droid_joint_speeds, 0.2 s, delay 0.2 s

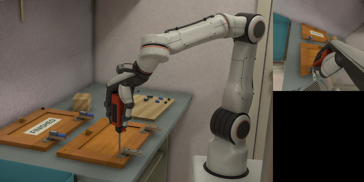R joints -41 -13 115 -66 93 69, 450 168 953, 2 2 -100, 69 -72 0, 36, tips 21 39 176, 30 95 178, 6 97 178, -18 90 173, -39 93 155. Torso joints 317. Camera 274 1383 1391, 10 -96 -26, -99 -11 3

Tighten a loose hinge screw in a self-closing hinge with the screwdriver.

[0.00, 0.00, 0.00, 0.00, 0.00, 0.00, 0.85, 0.000, 0.000, 0.000, 0.000, 0.000, 0.000, 0.000, 0.000, 0.000, 0.000, 0.000, 0.000, 0.000, 0.000, 0.000, 0.000]
